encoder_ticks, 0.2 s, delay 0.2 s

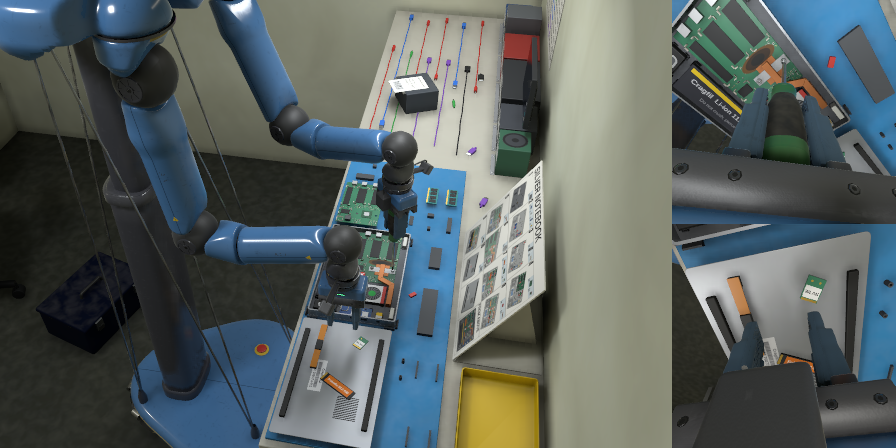R joints 5 0 105 0 -105 -95, 434 -248 111, 0 0 -100, 100 -1 0, 44. L joints -27 22 87 0 -109 -113, 510 -6 172, 0 0 -100, 64 -77 0, 30. Torso joints 834. Base. Camera 618 -1194 1259, -15 73 -67, 98 19 -1
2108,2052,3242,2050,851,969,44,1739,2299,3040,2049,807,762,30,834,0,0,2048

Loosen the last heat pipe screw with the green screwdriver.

2109,2053,3241,2050,851,968,44,1737,2299,3029,2047,816,1089,20,834,0,0,2048
